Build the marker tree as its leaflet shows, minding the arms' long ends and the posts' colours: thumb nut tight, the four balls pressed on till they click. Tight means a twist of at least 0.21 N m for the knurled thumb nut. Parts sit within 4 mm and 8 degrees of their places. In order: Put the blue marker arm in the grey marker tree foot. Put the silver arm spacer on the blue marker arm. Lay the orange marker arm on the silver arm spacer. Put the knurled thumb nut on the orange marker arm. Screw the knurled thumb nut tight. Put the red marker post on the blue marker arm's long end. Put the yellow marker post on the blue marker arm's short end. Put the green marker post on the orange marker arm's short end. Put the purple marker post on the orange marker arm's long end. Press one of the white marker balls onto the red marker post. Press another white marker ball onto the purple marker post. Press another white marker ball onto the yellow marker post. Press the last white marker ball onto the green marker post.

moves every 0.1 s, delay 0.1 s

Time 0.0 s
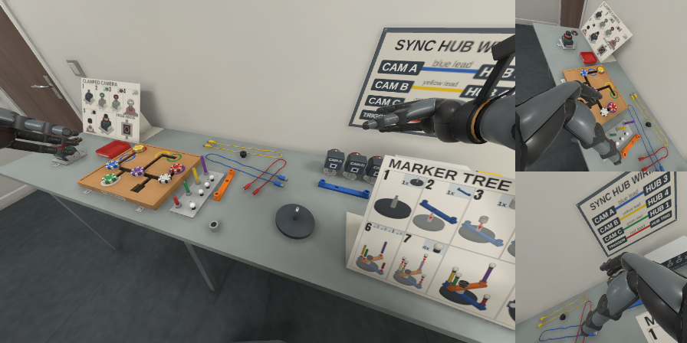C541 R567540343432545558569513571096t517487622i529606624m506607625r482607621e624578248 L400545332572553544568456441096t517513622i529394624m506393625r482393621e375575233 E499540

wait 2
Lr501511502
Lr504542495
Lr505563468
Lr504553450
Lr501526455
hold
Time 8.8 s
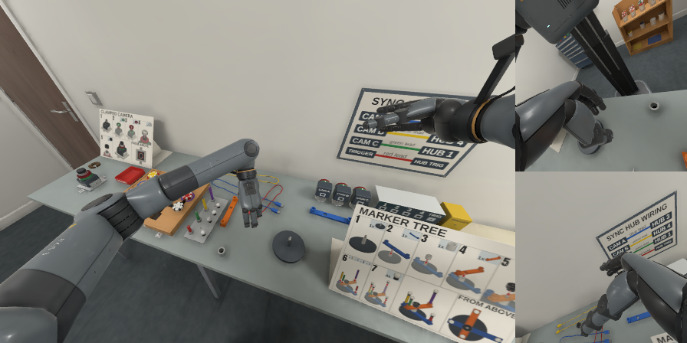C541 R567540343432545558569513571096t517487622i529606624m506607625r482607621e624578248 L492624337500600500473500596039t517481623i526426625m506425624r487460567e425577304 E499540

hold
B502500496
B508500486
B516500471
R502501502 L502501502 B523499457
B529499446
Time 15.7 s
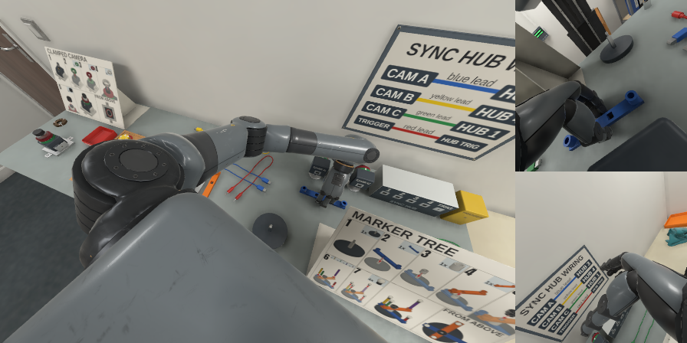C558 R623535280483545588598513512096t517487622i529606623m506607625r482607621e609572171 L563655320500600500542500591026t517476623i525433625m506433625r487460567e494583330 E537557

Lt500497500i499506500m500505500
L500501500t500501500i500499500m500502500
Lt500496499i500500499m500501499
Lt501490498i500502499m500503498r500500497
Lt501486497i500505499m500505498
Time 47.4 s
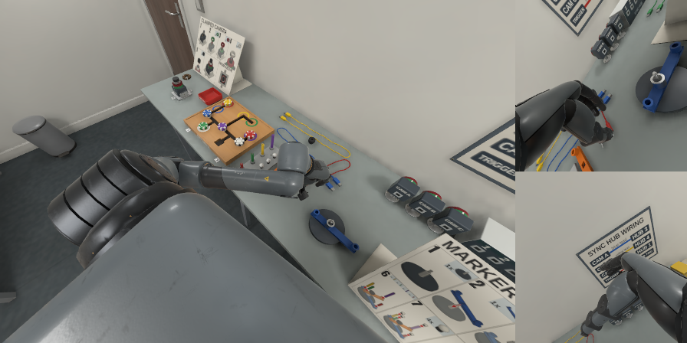C558 R623535279483545588598513512096t517487622i529606623m506607625r482607621e608573170 L547634324497599511405500470034t517479624i526428624m506428625r487460566e437604315 E537557

L494501513500482499500e502506493
L494501513500482499500e503506494
L494502514500481499500e504507493
L494502513500481499500
L494501513500482499500
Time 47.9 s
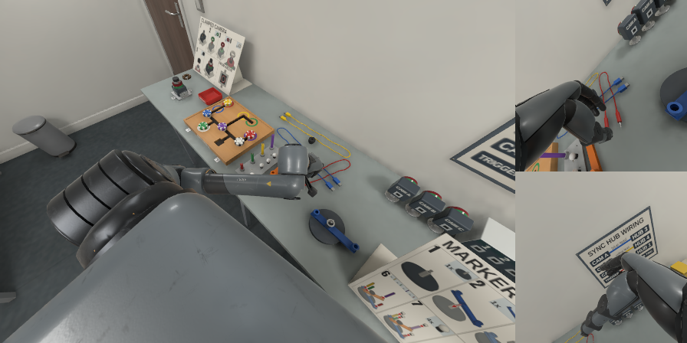C558 R623535279483545588598513512096t517487622i529606623m506607625r482607621e609573170 L543634332495599509421502439034t517479624i526428624m506428625r487460566e438608311 E537557

L494501513500482499500
L494502513500482499500
L494502513500482499500
L494501513500482499500
L494501514500481499500
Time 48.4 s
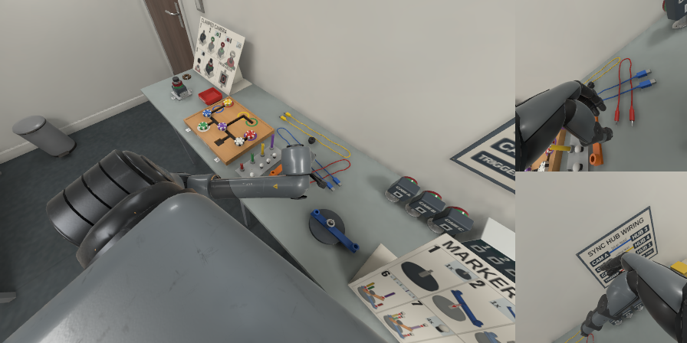C558 R623535279483545588598513512096t517487622i529606623m506607625r482607621e609573170 L540635339495600506449503414034t517479624i526428624m506428625r487460566e443612306 E537557

L494502514500481499500
L494502513501481499500
L494501513501482500500e511502499
L494501513500482499500e512502500
L493501514500482499500
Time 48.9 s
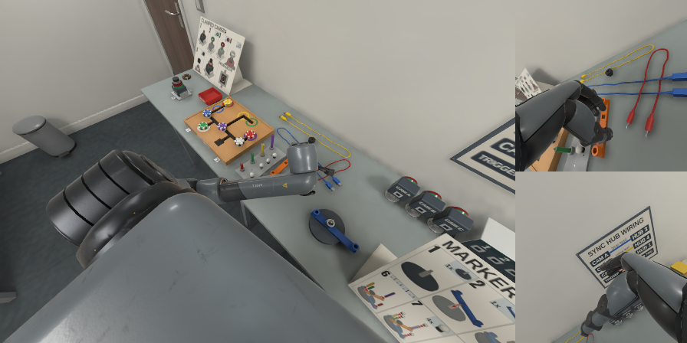C558 R623535279483545588598513512096t517487622i529606623m506607625r482607621e608573170 L537636346495600505479503402034t517479624i526428624m506428625r487460566e448615304 E537557

L493501514500481499500
L494502513500481499500
L494502513500482499500
L494502513500482499500
L494502513500481499500
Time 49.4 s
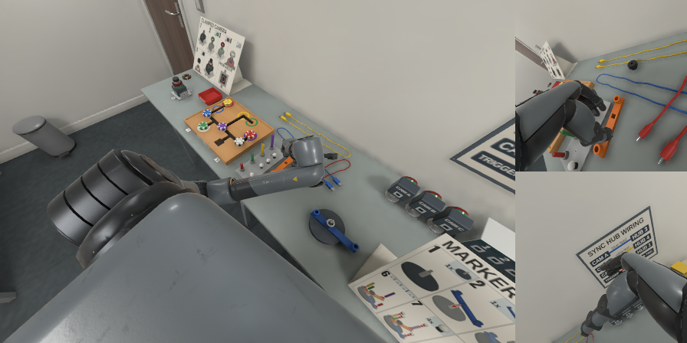C558 R623535279483545588598513512096t517487622i529606623m506607625r482607621e609573170 L533637353496600502514503401034t517479624i526428624m506428625r487460566e456616302 E537557

L495504511500481499500
L496506509500482499500
L497508506500482499500e514500499
L498511504500482499500
L499513502500481499500
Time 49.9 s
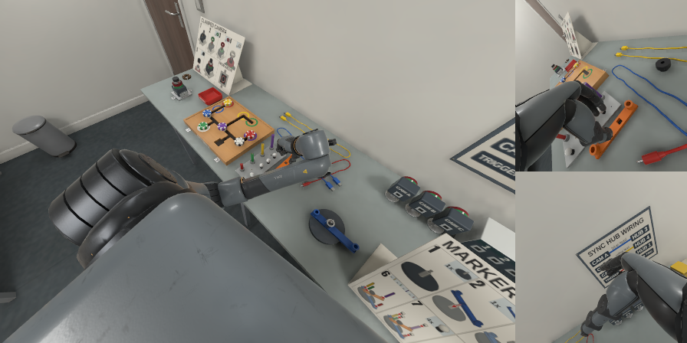C558 R623535279483545588598513512096t517487622i529606623m506607625r482607621e608573170 L531640358498600500548502412034t517479624i526428624m506428625r487460566e464617301 E537557

L500514500500482499500
L500516500500488499500
L499516500500493500500
L499511500500496500500
hold
